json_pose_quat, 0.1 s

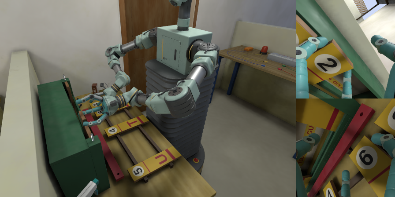R 512 -209 93, 82 -1 -58, -58 0 -82, 103, tips 0 -59 147, 52 30 146, -51 30 147. L 654 130 310, 100 -2 -3, 3 -11 99, 86, tips 0 59 147, 42 -21 149, -42 -19 149. Base. Camera 729 764 764, -44 -71 -55, -85 53 0
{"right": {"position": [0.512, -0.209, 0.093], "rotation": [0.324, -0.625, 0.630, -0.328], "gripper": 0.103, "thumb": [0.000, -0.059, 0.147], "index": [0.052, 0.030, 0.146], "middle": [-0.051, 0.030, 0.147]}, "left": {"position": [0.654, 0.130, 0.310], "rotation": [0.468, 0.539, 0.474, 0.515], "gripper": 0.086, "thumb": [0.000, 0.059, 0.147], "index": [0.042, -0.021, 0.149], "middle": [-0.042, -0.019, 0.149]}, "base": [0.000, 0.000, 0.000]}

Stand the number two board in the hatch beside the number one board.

{"right": {"index": [0.052, 0.030, 0.147]}, "left": {"position": [0.654, 0.130, 0.295], "rotation": [0.466, 0.541, 0.475, 0.515], "gripper": 0.070, "thumb": [0.000, 0.060, 0.147], "index": [0.025, -0.017, 0.147], "middle": [-0.024, -0.016, 0.146]}}
